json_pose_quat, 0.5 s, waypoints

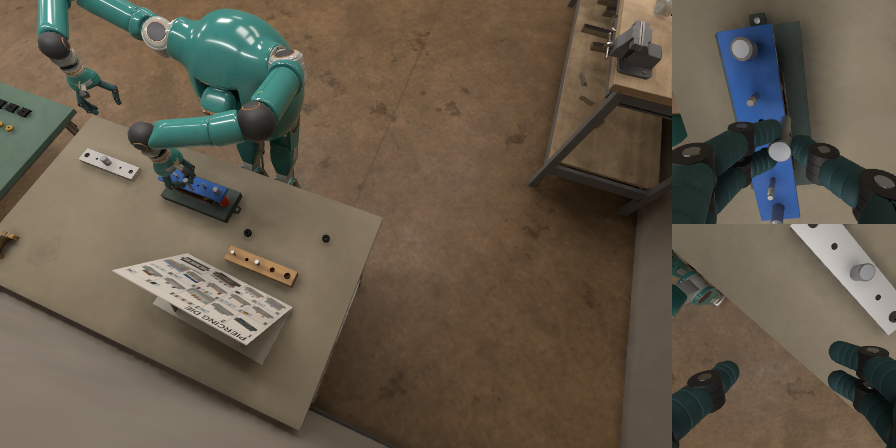R 290 -370 1069, 0 -1 -100, 72 -69 1, 63, tips 0 -41 145, 12 39 146, -12 39 147. L 442 34 1041, -4 1 -100, 98 -19 -4, 6, tips 0 13 145, 12 -9 146, -12 -12 147. Base. Camera 780 714 1983, -36 -17 -92, -37 93 -2
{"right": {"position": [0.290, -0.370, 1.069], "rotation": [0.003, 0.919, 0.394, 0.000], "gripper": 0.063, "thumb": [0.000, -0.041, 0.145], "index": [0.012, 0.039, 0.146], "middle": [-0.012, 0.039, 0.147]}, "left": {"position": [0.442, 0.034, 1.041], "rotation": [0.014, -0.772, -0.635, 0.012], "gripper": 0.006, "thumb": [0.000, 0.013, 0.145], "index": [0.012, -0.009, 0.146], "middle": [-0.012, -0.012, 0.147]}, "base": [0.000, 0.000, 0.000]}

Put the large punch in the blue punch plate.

{"right": {"gripper": 0.064, "thumb": [0.000, -0.040, 0.145], "index": [0.012, 0.040, 0.146], "middle": [-0.012, 0.040, 0.147]}, "left": {"position": [0.413, -0.023, 1.025], "rotation": [0.015, -0.769, -0.639, 0.018], "gripper": 0.000, "thumb": [0.000, 0.004, 0.142], "index": [0.012, -0.005, 0.144], "middle": [-0.012, -0.005, 0.144]}}
